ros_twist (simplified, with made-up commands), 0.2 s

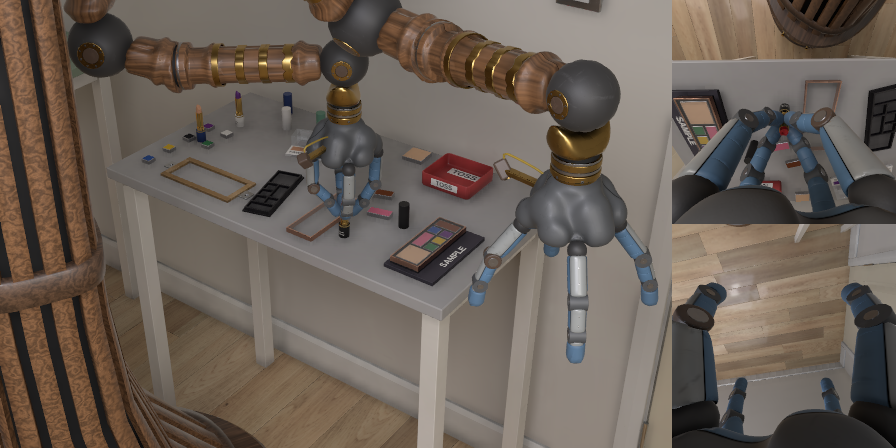R 494 -580 236, 3 0 -100, 88 -48 3, 195, tips 0 -110 179, 109 0 179, 0 109 179, -109 0 179. L 462 -4 63, -1 1 -100, -95 32 1, 8, tips 0 13 178, 13 0 178, 0 -14 178, -15 0 178. Camera -215 -1402 1017, 36 76 -54, 90 -44 -2

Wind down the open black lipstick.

right_twist: {linear: {x: 0.000, y: 0.000, z: 0.000}, angular: {x: 0.00, y: 0.00, z: 0.00}}
right_gripper: {position: 0.195}
right_thumb: {thumb_x: 0.000, thumb_y: 0.000, thumb_z: 0.000}
right_index: {index_x: 0.000, index_y: 0.000, index_z: 0.000}
right_middle: {middle_x: 0.000, middle_y: 0.000, middle_z: 0.000}
right_ring: {ring_x: 0.000, ring_y: 0.000, ring_z: 0.000}
left_twist: {linear: {x: 0.000, y: 0.006, z: 0.000}, angular: {x: 0.00, y: 0.00, z: -1.80}}
left_gripper: {position: 0.000}
left_thumb: {thumb_x: 0.000, thumb_y: 0.000, thumb_z: 0.000}
left_index: {index_x: 0.000, index_y: 0.000, index_z: 0.000}
left_middle: {middle_x: 0.000, middle_y: 0.000, middle_z: 0.000}
left_ring: {ring_x: 0.000, ring_y: 0.000, ring_z: 0.000}
